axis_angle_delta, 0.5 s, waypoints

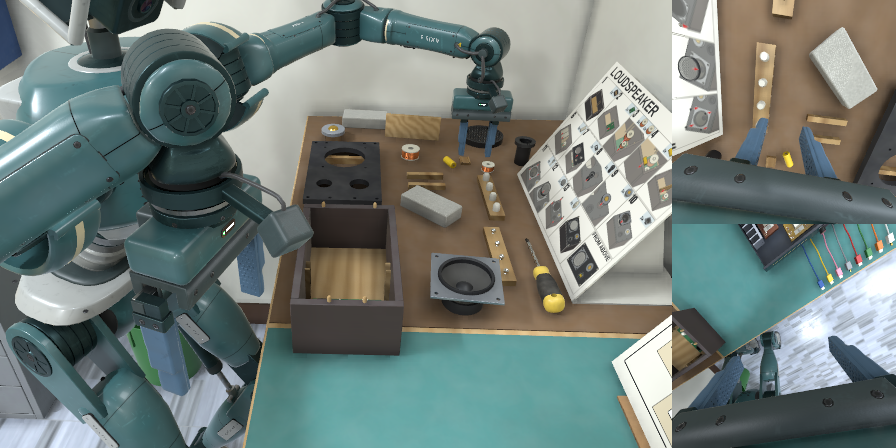R 381 -313 309, 0 0 -100, 0 -100 0, 110. L 469 491 105, 0 -1 -100, -97 -25 0, 42. Base. Camera 606 -600 656, -31 76 -57, 93 38 0

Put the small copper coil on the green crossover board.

right position: 0.0 0.0 0.0
left position: 2.1 11.8 -2.4; rotation: 0.02 -0.01 1.00 15.6
base: 0.0 0.0 0.0
